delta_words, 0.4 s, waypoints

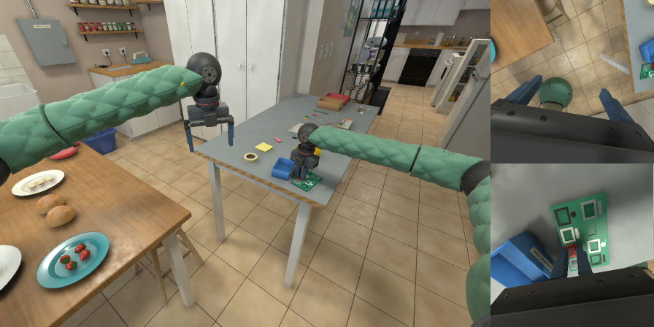R 249 571 744, 0 100 0, 69 0 -72, 16. L -104 311 568, 0 100 0, 95 0 30, 110. Camera 591, 0 56 83, 100 0 0

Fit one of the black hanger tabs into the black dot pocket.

R right 1 up 19 away 3 tipaway 0 L right 0 tipaway 0
